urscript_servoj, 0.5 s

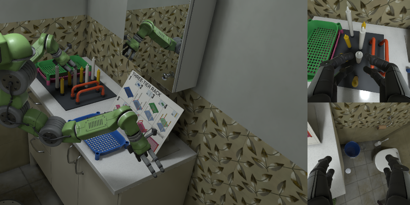R joints 55 -9 64 66 35 -110 91, 390 -639 142, 28 -41 -86, -40 -87 28, 126, tips 18 -74 147, 18 74 147, -18 74 147, -18 -74 147. L joints -5 -9 58 77 146 107 -124, 625 148 171, 60 -5 -80, -9 -100 0, 24, tips 18 20 146, 18 -20 145, -18 -20 145, -18 20 145. Torso joints 747. Base. Camera -521 -1215 1142, 70 47 -54, 62 -77 14
servoj([0.9600, -0.1648, 1.1109, 1.1539, 0.6143, -1.9134, 1.5907]) # right
rq_move(0) # right
set_thumb([0.018, -0.074, 0.147]) # right
set_index([0.018, 0.074, 0.147]) # right
set_middle([-0.018, 0.074, 0.147]) # right
set_ring([-0.018, -0.074, 0.147]) # right
servoj([-0.0864, -0.1538, 1.0064, 1.3418, 2.5493, 1.8703, -2.1674]) # left
rq_move(206) # left
set_thumb([0.018, 0.020, 0.146]) # left
set_index([0.018, -0.020, 0.145]) # left
set_middle([-0.018, -0.020, 0.145]) # left
set_ring([-0.018, 0.020, 0.145]) # left
set_torso([0.747])
set_base([0.000, 0.000, 0.0000])

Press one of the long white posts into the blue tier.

servoj([-0.0867, -0.1463, 0.9415, 1.3315, 2.5952, 1.7737, -2.1212]) # left
rq_move(234) # left
set_thumb([0.018, 0.013, 0.147]) # left
set_index([0.018, -0.013, 0.147]) # left
set_middle([-0.018, -0.013, 0.147]) # left
set_ring([-0.018, 0.013, 0.147]) # left
set_base([0.000, 0.000, -0.0001])
